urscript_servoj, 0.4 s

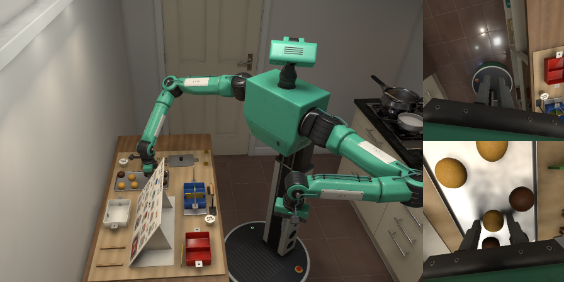R joints 70 61 -107 87 -94 57 -115, 524 -445 35, -7 5 -100, -61 -79 1, 48. L joints 110 80 -109 125 93 -88 77, 437 400 343, 0 0 -100, 55 -83 0, 14. Torso joints 828. Base. Camera 1185 878 1308, -52 -64 -57, -78 62 2
servoj([1.2204, 1.0603, -1.8748, 1.5126, -1.6470, 0.9972, -2.0071]) # right
rq_move(144) # right
servoj([1.9154, 1.4040, -1.9038, 2.1750, 1.6235, -1.5419, 1.3487]) # left
rq_move(222) # left
set_torso([0.828])
set_base([0.000, 0.000, 0.0000])

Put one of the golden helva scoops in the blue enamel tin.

servoj([1.2208, 1.0598, -1.8747, 1.5131, -1.6468, 0.9985, -2.0064]) # right
rq_move(153) # right
set_base([0.000, 0.000, 0.0005])
